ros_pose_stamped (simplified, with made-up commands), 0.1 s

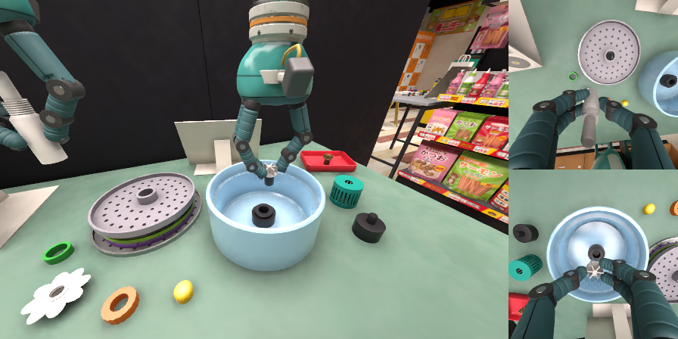R 414 -83 128, 0 -1 -100, -1 100 -1, 17, tips 0 -17 145, 12 16 147, -12 18 146. L 416 180 193, 1 0 -100, 1 -100 0, 11, tips 0 14 144, 12 -13 146, -12 -14 146. Base. Head -11 30. Camera 196 -16 249, 85 -16 -50, -19 -98 0
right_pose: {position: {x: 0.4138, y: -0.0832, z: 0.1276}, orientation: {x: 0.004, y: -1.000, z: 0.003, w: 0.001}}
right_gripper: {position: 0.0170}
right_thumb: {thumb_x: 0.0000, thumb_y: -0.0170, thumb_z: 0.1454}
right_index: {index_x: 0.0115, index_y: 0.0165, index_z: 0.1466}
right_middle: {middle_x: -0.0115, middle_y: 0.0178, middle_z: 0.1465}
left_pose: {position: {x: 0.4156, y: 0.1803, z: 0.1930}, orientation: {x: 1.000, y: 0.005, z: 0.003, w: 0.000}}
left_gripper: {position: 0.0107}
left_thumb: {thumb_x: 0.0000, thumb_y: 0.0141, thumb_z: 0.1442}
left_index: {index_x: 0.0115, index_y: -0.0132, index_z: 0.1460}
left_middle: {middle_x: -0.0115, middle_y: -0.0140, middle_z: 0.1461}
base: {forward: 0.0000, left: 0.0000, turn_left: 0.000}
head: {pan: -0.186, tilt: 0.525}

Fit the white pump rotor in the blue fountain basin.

right_pose: {position: {x: 0.4153, y: -0.0785, z: 0.1076}, orientation: {x: 0.004, y: -1.000, z: 0.000, w: -0.001}}
right_gripper: {position: 0.0024}
right_thumb: {thumb_x: 0.0000, thumb_y: -0.0086, thumb_z: 0.1426}
right_index: {index_x: 0.0115, index_y: 0.0096, index_z: 0.1445}
right_middle: {middle_x: -0.0115, middle_y: 0.0118, middle_z: 0.1442}
left_pose: {position: {x: 0.4154, y: 0.1796, z: 0.1936}, orientation: {x: 1.000, y: 0.005, z: 0.003, w: 0.001}}
left_gripper: {position: 0.0002}
left_thumb: {thumb_x: 0.0000, thumb_y: -0.0090, thumb_z: 0.1319}
left_index: {index_x: 0.0115, index_y: 0.0049, index_z: 0.1379}
left_middle: {middle_x: -0.0115, middle_y: 0.0056, middle_z: 0.1368}
base: {forward: 0.0000, left: -0.0002, turn_left: 0.000}
head: {pan: -0.184, tilt: 0.524}
